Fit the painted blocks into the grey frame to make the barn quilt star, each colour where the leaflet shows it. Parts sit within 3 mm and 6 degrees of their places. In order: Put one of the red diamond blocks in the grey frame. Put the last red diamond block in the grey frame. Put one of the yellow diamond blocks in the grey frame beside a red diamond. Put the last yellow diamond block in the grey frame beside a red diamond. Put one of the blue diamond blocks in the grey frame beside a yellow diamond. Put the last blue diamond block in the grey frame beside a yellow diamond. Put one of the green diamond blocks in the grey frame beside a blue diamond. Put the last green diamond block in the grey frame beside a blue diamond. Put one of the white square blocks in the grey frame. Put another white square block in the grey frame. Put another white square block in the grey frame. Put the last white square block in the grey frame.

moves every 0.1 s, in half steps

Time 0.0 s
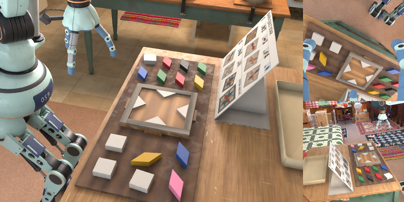C537 R460612454501600500527500596142t500418647i571541647m429541647e403541519

hold
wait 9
B505498502
B518494506
B532490510
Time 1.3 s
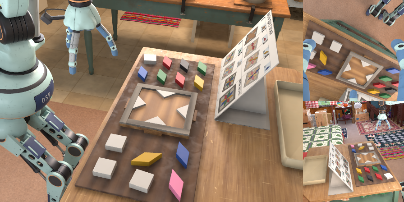C537 R462611454501600500526500597142t500418647i571541647m429541647e405541517

B539487512
B536487511
B524492507
hold
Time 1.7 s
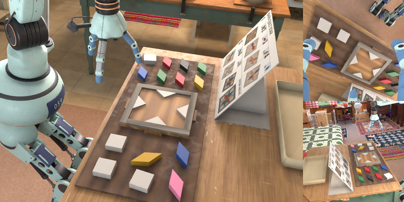C537 R478612446500600500523500597142t500418647i571541647m429541647e419541509

hold
hold
hold
hold
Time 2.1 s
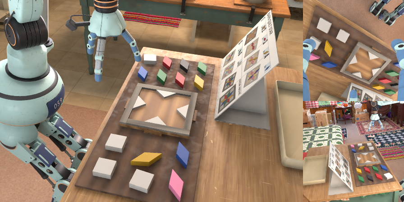C537 R478612447501600500523500597142t500418647i571541647m429541647e418541509

hold
hold
hold
hold
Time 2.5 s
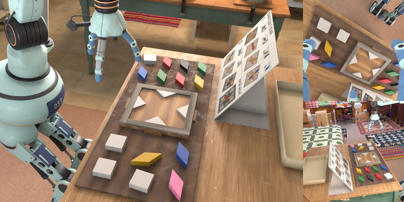C537 R478612447501600500523500597142t500418647i571541647m429541647e418541509

R509510519t500509500i492495500m508495500
R519520542500502500500t500512500i490494500m510494500
R532530568t500511500i490495500m510495500
R540540590500502500500t500508499i491495499m509495499
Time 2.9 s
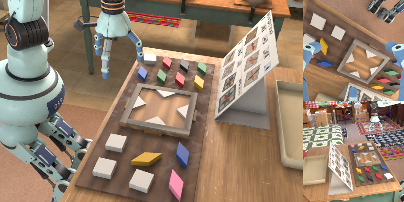C537 R482616456500600500524500597125t500429647i561535647m439535647e418541512

R544544600500502500500t500506500i491495500m509495500
R546548606501504499500t500505500i491494500m509494500
R548548607501504499500t500506500i490494500m510494500
R548548607t500507500i490494500m510494500
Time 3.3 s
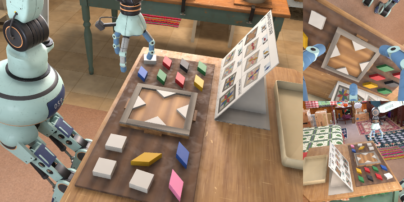C537 R492626478500600499527500596104t500436647i551529647m449529647e417540516

R549550609501504499500t500508500i490495500m510495500
R549550609t500508500i490494499m510494499
R549550609501504499500t500508500i490494495m510494495
R548550607501504499500t500508500i490494491m510494491
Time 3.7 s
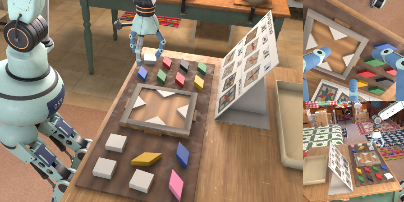C537 R501636499500600499529501596082t500445647i540523646m460523646e424542517

R549550609501504499500t500509500i495497494m505497494
R548550607503504497500t500511495i496498494m504498494
R549552609503504497500t500512492i497499496m503499496
R551550608501504499500t500510491i498499498m502499498
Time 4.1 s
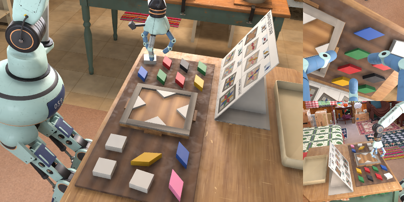C537 R513648526501600499532500595058t500459643i531518637m469518637e435547521

R549550609t500508500i491495496m509495496
R548552605501502499500t500498502i500500499m500500499
R543560593503504497500t500501497
R535566578t500504496i497498498m503498498
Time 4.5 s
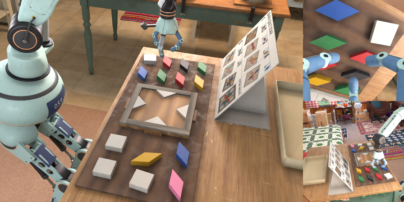C537 R523660549500600499534500594051t500464641i528516635m472516635e449556530

R523560547501502499500t500512494i488493494m512493494
R510548520t500500498i502501501m498501501
R505526506501502499500
hold
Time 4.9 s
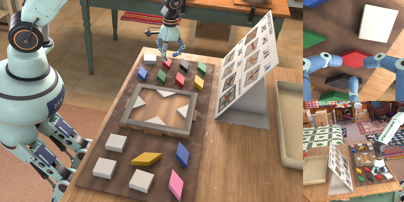C537 R526670556500600500535500594040t500470636i523514633m477514633e456561534

Rm496502501
hold
R500504500
R496518501
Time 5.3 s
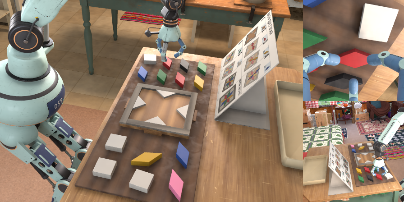C537 R526670556501600500536500593053t500466636i530517636m470517636e456561534

R493530504
R494530503
R499522501
R500510500501500501500
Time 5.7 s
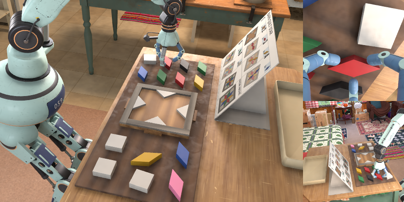C537 R525676556501600500536500593053t500466636i530517636m470517636e458563534

hold
hold
hold
Rt500506497i496498497m504498497
hold
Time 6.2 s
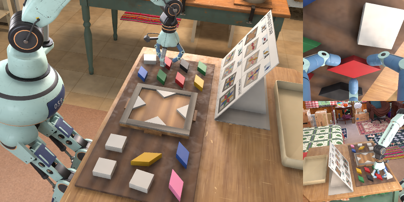C537 R525677556500600501536499593048t500469634i528516634m472516634e458563534

Ri496498497
Rt500501499i497498499m503498499
Ri495497500m505497500
hold
Rt500496502i498499500m501500500
